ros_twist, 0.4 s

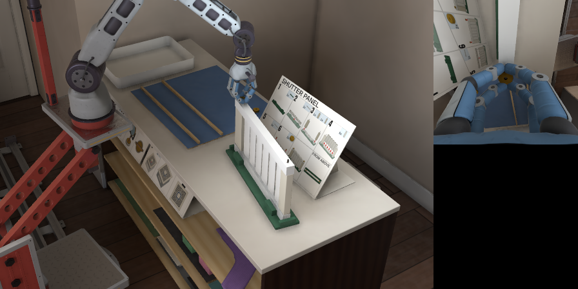R 662 -363 266, -1 0 -100, -96 26 1, 0, tips 19 -8 146, 18 5 144, -18 8 146, -18 -5 144. Base. Camera -586 -1760 1404, 51 63 -58, 78 -63 0

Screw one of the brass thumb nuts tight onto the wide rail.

twist: {linear: {x: -0.003, y: 0.013, z: 0.025}, angular: {x: 0.00, y: 0.00, z: 1.08}}
gripper: {position: 0.038}
thumb: {thumb_x: 0.002, thumb_y: -0.030, thumb_z: 0.003}
index: {index_x: 0.000, index_y: 0.029, index_z: 0.003}
middle: {middle_x: 0.000, middle_y: 0.028, middle_z: 0.005}
ring: {ring_x: 0.000, ring_y: -0.041, ring_z: 0.002}
cmd_vel: {linear: {x: 0.000, y: 0.000}, angular: {z: 0.000}}
